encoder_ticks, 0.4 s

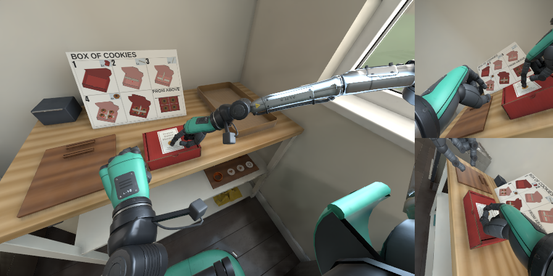R joints 134 55 -142 120 -61 14 155, 465 -102 61, 10 18 -98, 48 85 20, 0, tips 33 78 95, 29 110 121, 5 40 64, -10 38 59, -22 38 55. L joints 24 30 -69 144 -60 -91 66, 397 47 134, 79 3 -62, -61 -12 -78, 6, tips 15 -32 125, 15 -62 126, 6 -43 74, -10 -40 66, -21 -38 59. Torso joints 228. Base. Camera 143 -30 431, 65 -27 -70, -34 -94 5
3570,2675,429,3410,1356,2212,3807,0,33,78,95,29,110,121,5,40,64,-10,38,59,-22,38,55,2325,2386,1263,3682,1366,1016,2803,6,15,-32,125,15,-62,126,6,-43,74,-10,-40,66,-21,-38,59,228,0,0,2048

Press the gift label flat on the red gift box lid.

3536,2655,417,3398,1345,2174,3800,0,33,78,95,29,109,122,5,40,64,-10,38,58,-22,38,55,2325,2388,1266,3681,1370,1017,2805,6,15,-32,125,15,-61,125,6,-43,74,-10,-40,66,-21,-39,59,228,0,0,2048
